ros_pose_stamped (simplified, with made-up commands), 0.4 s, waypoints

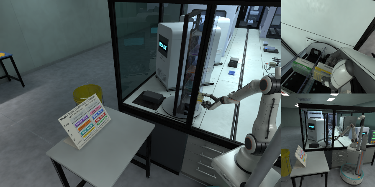R 662 -134 238, 97 26 -2, -2 -1 -100, 44, tips 22 34 176, 34 99 178, 9 99 178, -14 61 79, -32 59 73. Base. Camera -278 898 1094, 78 -34 -53, -40 -92 -1
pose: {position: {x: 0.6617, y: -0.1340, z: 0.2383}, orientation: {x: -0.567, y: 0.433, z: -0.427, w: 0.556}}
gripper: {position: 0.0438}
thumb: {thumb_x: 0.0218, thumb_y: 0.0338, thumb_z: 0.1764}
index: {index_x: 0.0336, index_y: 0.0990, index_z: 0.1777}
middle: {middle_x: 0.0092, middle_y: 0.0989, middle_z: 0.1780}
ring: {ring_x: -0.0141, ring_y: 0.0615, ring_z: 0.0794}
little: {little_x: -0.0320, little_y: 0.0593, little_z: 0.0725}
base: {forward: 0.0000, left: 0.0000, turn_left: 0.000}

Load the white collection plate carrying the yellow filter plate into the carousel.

pose: {position: {x: 0.6987, y: -0.1075, z: 0.2259}, orientation: {x: -0.579, y: 0.436, z: -0.422, w: 0.545}}
gripper: {position: 0.0290}
thumb: {thumb_x: 0.0238, thumb_y: 0.0603, thumb_z: 0.1701}
index: {index_x: 0.0326, index_y: 0.0860, index_z: 0.1747}
middle: {middle_x: 0.0080, middle_y: 0.0849, middle_z: 0.1738}
ring: {ring_x: -0.0144, ring_y: 0.0617, ring_z: 0.0789}
little: {little_x: -0.0316, little_y: 0.0593, little_z: 0.0728}
